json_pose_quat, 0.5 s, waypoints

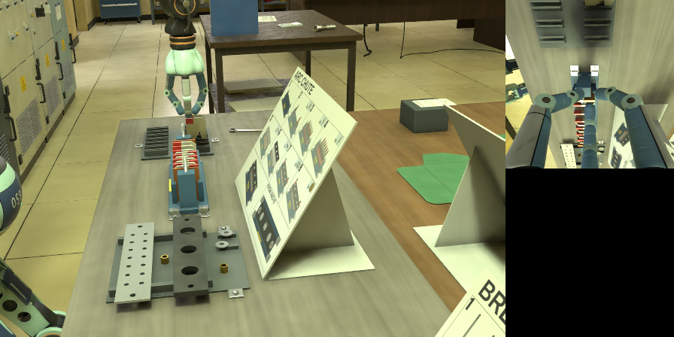R 468 122 147, 0 -1 -100, 86 -52 0, 20, tips 0 -18 146, 16 9 147, -15 9 147. Base. Camera 448 -1238 530, 12 92 -37, 99 -14 -3
{"arm": {"position": [0.468, 0.122, 0.147], "rotation": [0.003, 0.871, 0.491, -0.001], "gripper": 0.020, "thumb": [0.000, -0.018, 0.146], "index": [0.016, 0.009, 0.147], "middle": [-0.015, 0.009, 0.147]}, "base": [0.000, 0.000, 0.000]}

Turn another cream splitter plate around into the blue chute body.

{"arm": {"position": [0.489, 0.272, 0.134], "rotation": [0.001, 0.867, 0.498, 0.004], "index": [0.015, 0.009, 0.146]}}
